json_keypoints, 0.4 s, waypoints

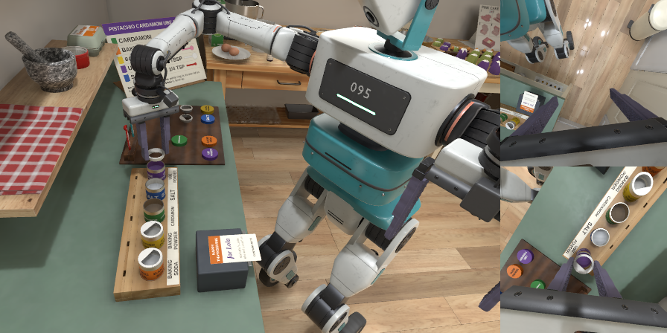R 440 -376 132, 0 0 -100, 100 -3 0, 48. L 348 301 330, 0 0 -100, 0 100 0, 128. Base. Camera 757 314 684, -56 -56 -62, -76 64 11
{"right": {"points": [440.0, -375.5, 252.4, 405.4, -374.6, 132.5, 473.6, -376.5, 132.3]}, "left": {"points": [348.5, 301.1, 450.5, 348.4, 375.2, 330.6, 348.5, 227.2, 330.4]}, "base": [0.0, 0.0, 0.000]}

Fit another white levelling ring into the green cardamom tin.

{"right": {"points": [509.6, -256.5, 267.0, 480.6, -255.4, 147.0, 538.9, -256.9, 147.1]}, "left": {"points": [348.4, 301.2, 450.7, 348.3, 375.2, 330.7, 348.5, 227.2, 330.7]}}
